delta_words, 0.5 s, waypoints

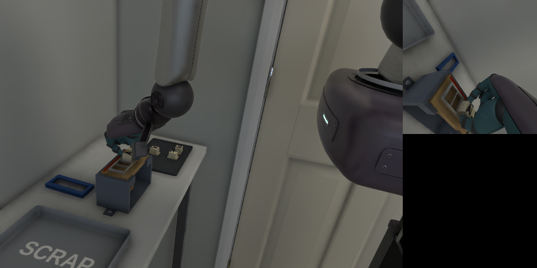R -131 355 613, 7 89 46, -98 -3 21, 14, tips 15 27 124, 15 68 125, 7 45 62, -10 43 56, -22 42 51. Base. Camera 465, 5 42 91, 99 -12 0

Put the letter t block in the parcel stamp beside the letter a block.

R right 1 up 20 away 9 cw 2 open 5t500496500i500503500m499499510r500498507l500498506 B500500500
